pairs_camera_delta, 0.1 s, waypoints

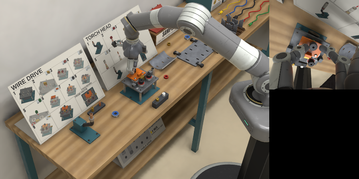R -5 -111 1938, 3 67 74, 27 -72 64, 28, tips 0 -27 176, 30 122 160, 0 25 178, -30 120 161. Base. Camera 2221, 0 -74 -68

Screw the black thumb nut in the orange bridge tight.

position x=+0 y=+1 z=+1 rotation rx=+0.0 ry=-9.8 rz=-8.9 grip=-1 thumb thumb_x=+0 thumb_y=+0 thumb_z=+0 index index_x=+0 index_y=+3 index_z=-3 middle middle_x=+0 middle_y=-1 middle_z=+0 ring ring_x=+0 ring_y=+7 ring_z=-6 | base forward=-1 left=+0 turn_left=+0.0
